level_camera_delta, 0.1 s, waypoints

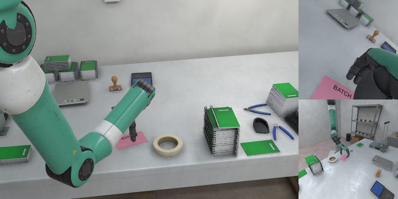R -110 808 1110, 0 100 0, -36 0 93, 74, tips 21 11 153, 29 105 155, 6 105 154. Camera 857, -2 52 86, 100 4 0

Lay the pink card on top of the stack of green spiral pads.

R498524500500500500499t500500499i500500500m500500500
